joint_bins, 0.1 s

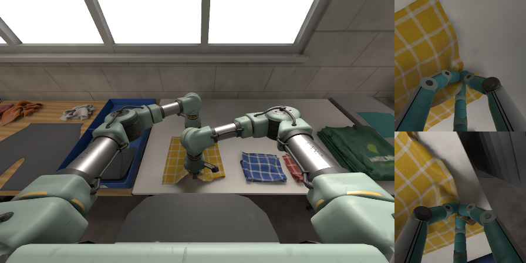R joints 77 12 -102 110 105 -95 8, 359 10 915, -7 0 -100, -52 86 4, 3, tips 0 -11 146, 2 3 146, -12 7 146. L joints 74 7 -88 63 96 -93 -94, 614 23 918, 16 1 -99, 99 1 16, 2, tips 0 7 148, 7 -5 147, -10 -5 147. Torso joints 469. Base. Head 0 49. Camera 106 0 1502, 66 0 -75, 0 -100 0

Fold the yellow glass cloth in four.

135 128 129 131 135 127 130 38 128 128 128 128 128 128 128 128 128 132 129 129 131 133 123 132 57 128 128 128 128 128 128 128 128 128 128 128 128 128 128 128
